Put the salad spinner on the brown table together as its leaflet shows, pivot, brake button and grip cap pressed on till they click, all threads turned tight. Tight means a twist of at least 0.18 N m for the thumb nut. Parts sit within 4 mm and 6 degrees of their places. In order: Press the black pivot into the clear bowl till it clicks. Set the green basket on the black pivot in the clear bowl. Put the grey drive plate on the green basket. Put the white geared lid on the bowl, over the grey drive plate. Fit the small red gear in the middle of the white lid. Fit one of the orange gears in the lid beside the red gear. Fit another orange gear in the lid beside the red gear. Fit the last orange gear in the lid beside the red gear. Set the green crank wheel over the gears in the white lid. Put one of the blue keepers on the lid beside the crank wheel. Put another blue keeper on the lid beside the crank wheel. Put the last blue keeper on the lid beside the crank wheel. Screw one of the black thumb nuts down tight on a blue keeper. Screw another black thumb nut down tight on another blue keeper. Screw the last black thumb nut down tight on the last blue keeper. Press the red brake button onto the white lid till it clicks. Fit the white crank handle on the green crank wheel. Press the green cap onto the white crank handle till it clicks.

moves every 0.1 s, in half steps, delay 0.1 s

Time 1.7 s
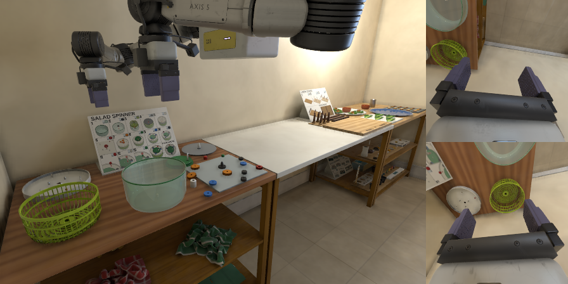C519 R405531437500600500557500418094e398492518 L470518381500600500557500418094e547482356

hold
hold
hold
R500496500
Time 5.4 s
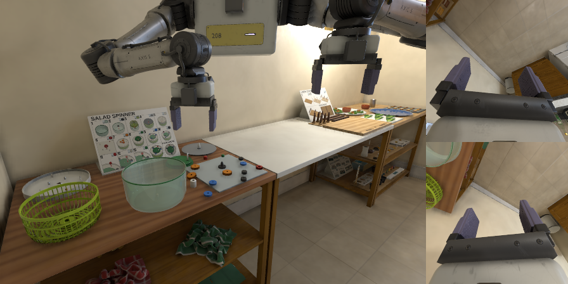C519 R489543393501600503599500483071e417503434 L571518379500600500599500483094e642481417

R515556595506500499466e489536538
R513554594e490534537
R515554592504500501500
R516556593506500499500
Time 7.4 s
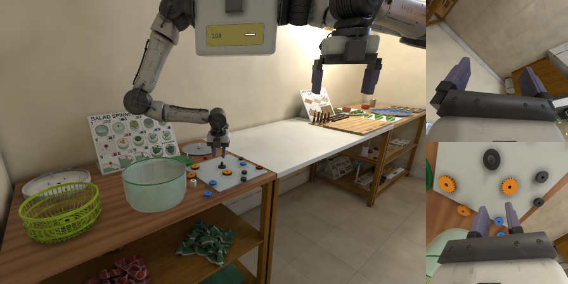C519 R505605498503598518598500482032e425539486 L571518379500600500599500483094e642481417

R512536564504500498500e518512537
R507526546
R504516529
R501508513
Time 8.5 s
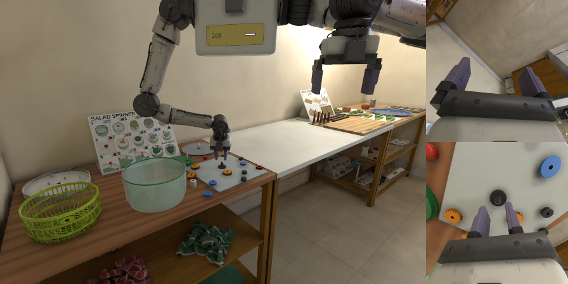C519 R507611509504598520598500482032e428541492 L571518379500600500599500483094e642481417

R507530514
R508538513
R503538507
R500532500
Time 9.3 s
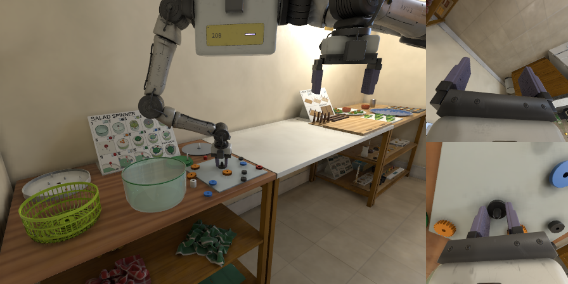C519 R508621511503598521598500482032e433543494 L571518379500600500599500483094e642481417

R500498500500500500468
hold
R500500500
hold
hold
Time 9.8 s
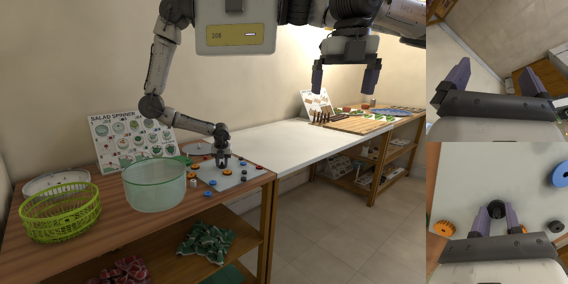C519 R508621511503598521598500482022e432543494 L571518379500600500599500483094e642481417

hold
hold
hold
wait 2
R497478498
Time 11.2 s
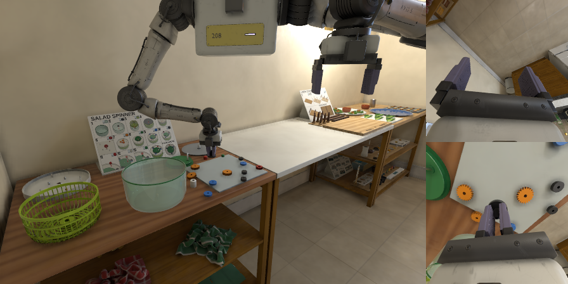C519 R491597494504598521598500482013e410531485 L571518379500600500599500483094e642481417

R432456432e439444466
R431466431
R429474430
R428484429
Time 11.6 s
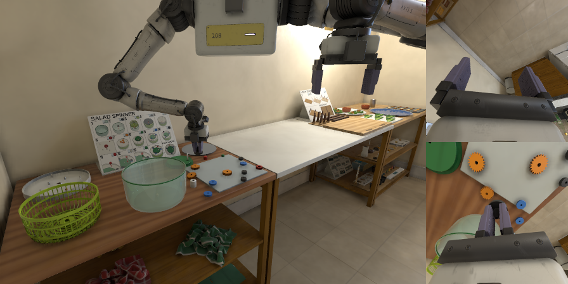C519 R476589479504598521598500482013e397518480 L571518379500600500599500483094e642481417

R426492428
R426498428
R426498428e467450485
R428500429
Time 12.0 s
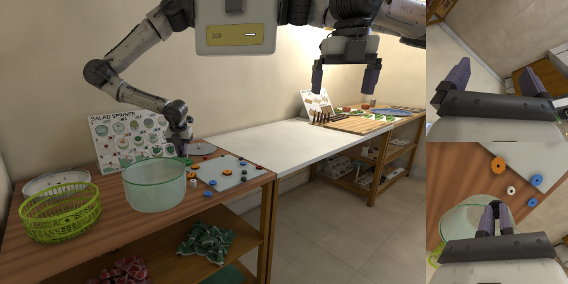C519 R462588465504598521598500482013e388507477 L571518379500600500599500483094e642481417

R431502431
R438502441
R449500451
R466500465
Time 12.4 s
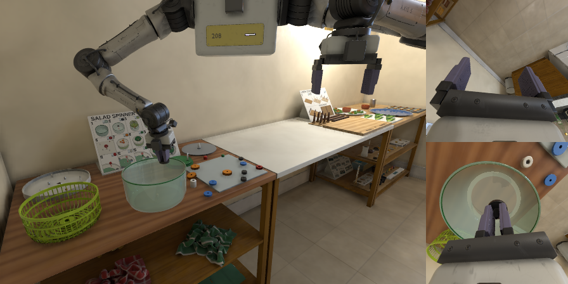C519 R446588450504598521598500482013e385500476 L571518379500600500599500484094e642481417

R480500479
R491500492
hold
hold
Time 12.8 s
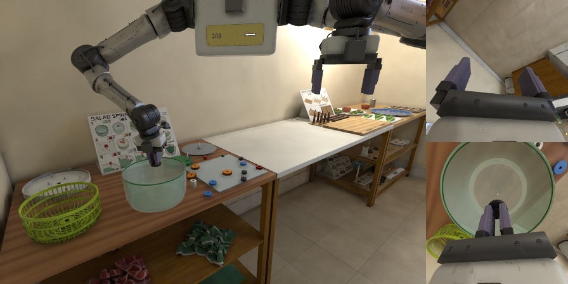C519 R444588447504598521598500482013e384499475 L571518379500600500599500484094e642481417

hold
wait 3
R495520497
R492544494
R495570497
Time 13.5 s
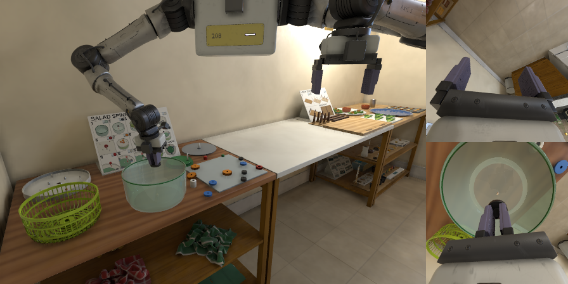C519 R443591447503598521598500482013e385501475 L570518379500600500599500483094e642481417

R498586499e532540485
R500590500e536542483
R501582498
R500566500
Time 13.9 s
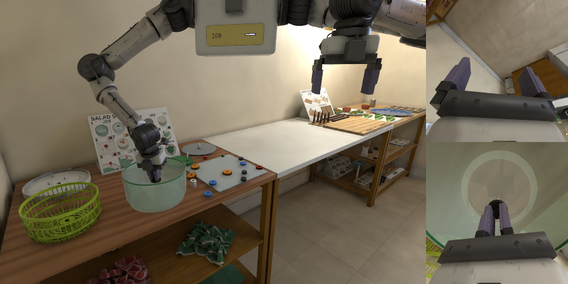C519 R442612446504598521598500482013e393510472 L571518379500600500599500484094e642481417

R500548500
R498534499
R500528500
R500524500
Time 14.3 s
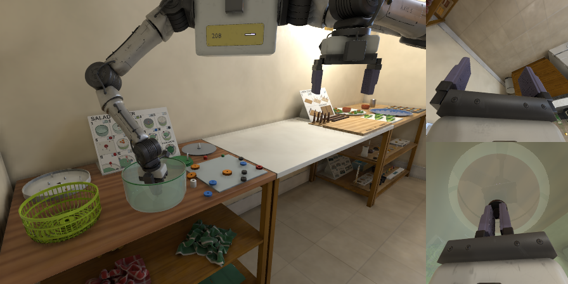C519 R442620446503598521598500482013e397515471 L571518379500600500599500483094e642481417

R500520500
hold
hold
hold
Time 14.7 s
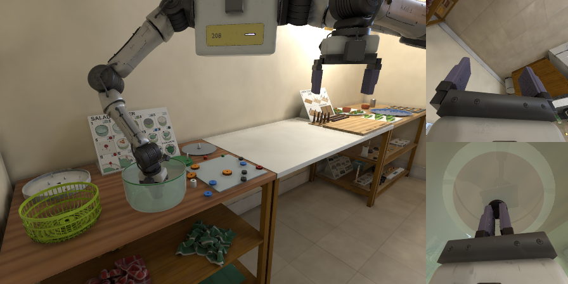C519 R442622446504598521598500482013e398516471 L570518379500600500599500483094e642481417

R499510502
R499514502
R499516502
R499518502
hold
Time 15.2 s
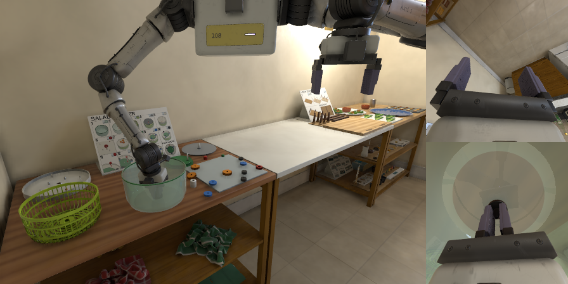C519 R442623446504598521598500482013e399517471 L570519379500600500599500483094e642481417

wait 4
R499510502
R499504502499500502513
R499502502
hold
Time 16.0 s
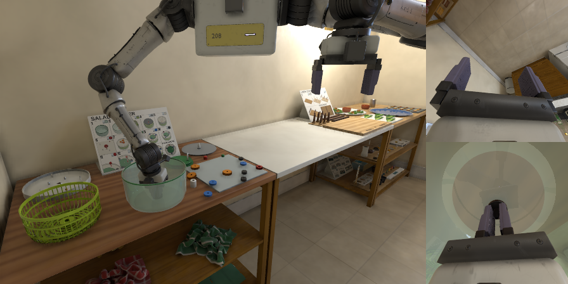C519 R442623446504598521598500482013e398517471 L571518379500600500599500484094e642482417

hold
R502502501
hold
hold
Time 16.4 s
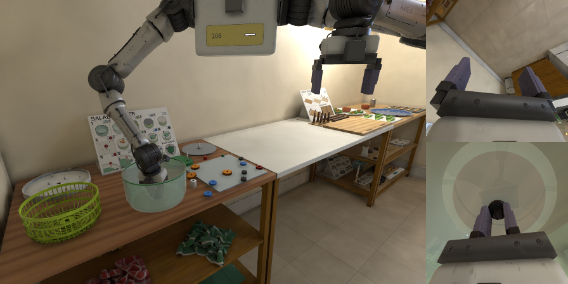C519 R443623447503598521598500482026e399517471 L571518379500600500599500484094e642481417

hold
R500476500
R498450499500498500530
R489426495500494500500e461454500
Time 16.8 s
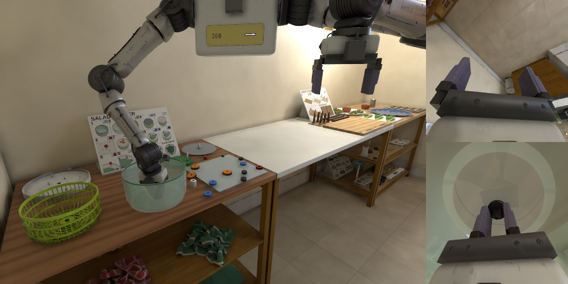C519 R442618447503598521599500483026e396514472 L571518379500600500599500484094e642481417

R482410488500490500500e454442500
R466408479500478500500e454438500
R449414472498466499500e458436501
R434434462498458499500
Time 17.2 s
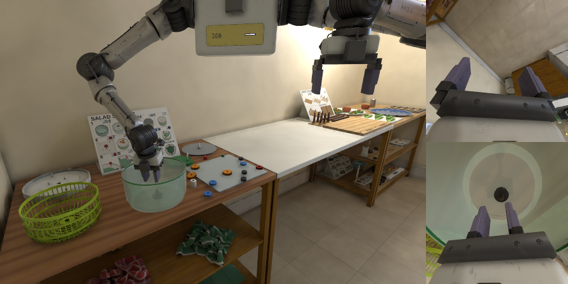C519 R435598443500598520600500499046e386501472 L571518379500600500599500484094e642481417

R424454455498452499500
R415474451498442499500
R408490450498434499500
R408502447498434499500
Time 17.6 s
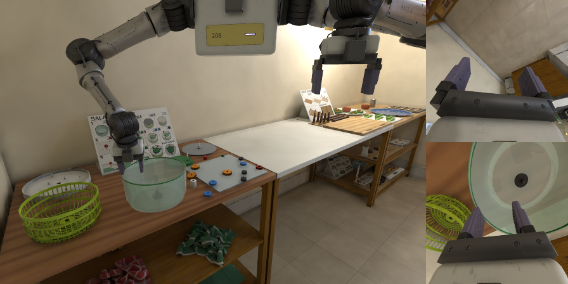C519 R417592432493598517592499540056e382492471 L570518379500600500599500483094e642481417

R407506444498434499500
R407508444498436499500
R408508447498436499500
R411508446497436498500
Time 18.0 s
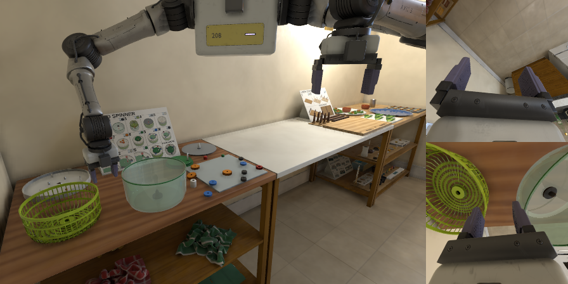C519 R400593422488599512567499574056e382490469 L571518379500600500599500484094e642481417

R412508447497438498500e506496477
R422506451498444499500
R437504462498454499500
R456504475498468499500
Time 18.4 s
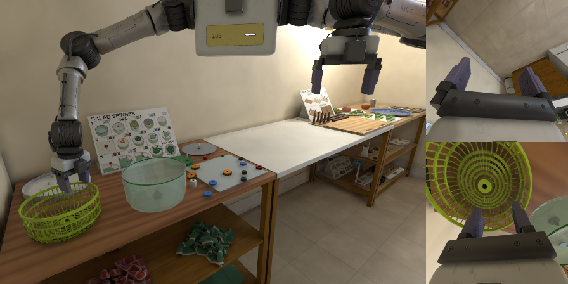C519 R382595411486599505530499595056e383490464 L570518379500600500599500484094e642481417

R474504485499480502500
R488502492
hold
hold
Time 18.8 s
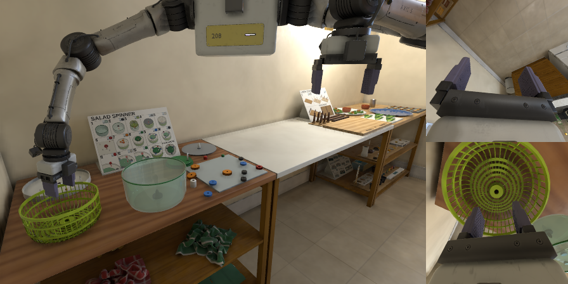C519 R377595408486599503518500598056e384490463 L571518379500600500599500483094e642481417

R500500500
hold
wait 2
R498520499499490497500
R497542498499482497500
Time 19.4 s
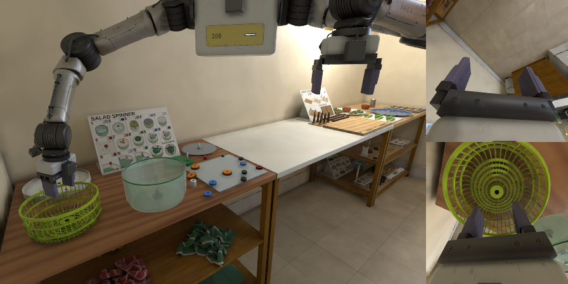C519 R376598408486599502513500599056e385491463 L570518379500600500599500483094e642481417

R499558497500482500500
R499564497500486500500
R499572497498492499500
R498576499
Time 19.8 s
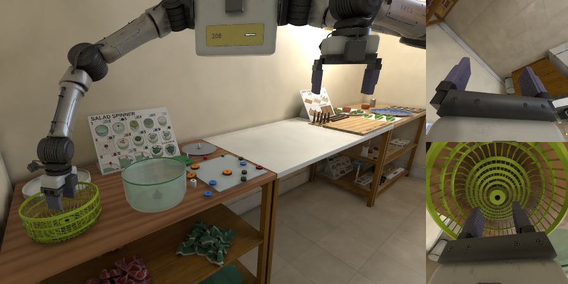C519 R376611407487599501505500600056e393503459 L570518379500600500599500484094e642482417

R501570498
R501558498
R500540500
R499526502
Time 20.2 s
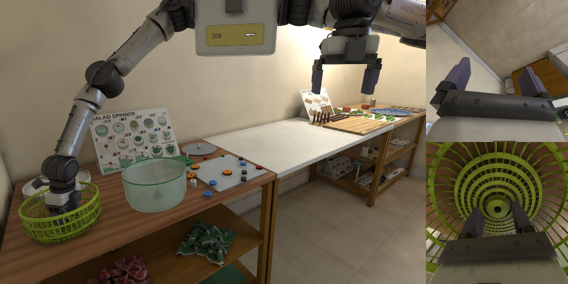C519 R376624407487599500505500600056e408516455 L571518379500600500599500484094e642481417

R499514502
hold
hold
R499498497500500500460
